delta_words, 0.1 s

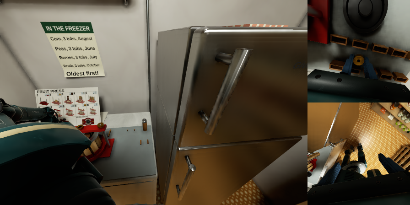R 288 69 22, -1 100 0, 77 1 -64, 110. L -580 557 419, 1 100 0, -100 1 -10, 29. Base. Head 34 34. Camera 585, 0 55 83, 100 0 0

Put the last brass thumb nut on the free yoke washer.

L up 2 close 29 B500500500 E499500
